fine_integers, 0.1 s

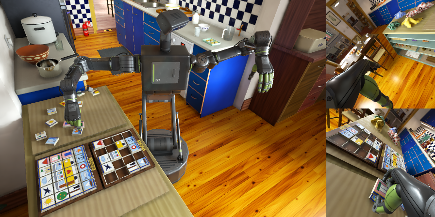R 318 -480 59, 0 -1 -100, 97 23 0, 27, tips 17 19 107, 17 76 108, 7 45 63, -10 43 56, -22 42 51. L 325 430 312, 0 0 -100, -100 0 0, 96, tips 15 12 123, 21 -106 124, 4 -106 125, -13 -107 122, -28 -104 102. Base. Camera 1125 -138 813, -77 10 -62, 10 99 4
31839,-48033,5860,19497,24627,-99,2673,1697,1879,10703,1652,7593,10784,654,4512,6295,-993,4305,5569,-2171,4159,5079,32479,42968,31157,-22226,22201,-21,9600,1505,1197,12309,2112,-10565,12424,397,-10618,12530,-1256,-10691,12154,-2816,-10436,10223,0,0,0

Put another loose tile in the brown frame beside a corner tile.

34291,-43341,5834,18888,25187,-41,1116,1760,3113,10363,1799,6325,10324,658,4444,6288,-1005,4333,5548,-2131,4159,5078,32471,42957,31152,-22233,22212,-21,9600,1504,1195,12310,2112,-10563,12425,397,-10617,12531,-1257,-10692,12153,-2816,-10435,10223,17,14,-1
